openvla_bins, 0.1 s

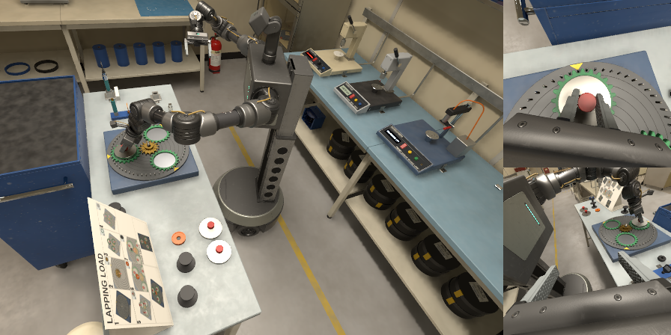R -283 -604 1491, 10 98 -19, -96 5 -28, 110. L -599 -95 1308, -61 51 61, 5 -74 67, 29. Base. Camera 1093, 14 -65 -75

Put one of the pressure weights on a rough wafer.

128 128 128 128 128 128 255 127 129 130 128 128 128 0 128 128 128
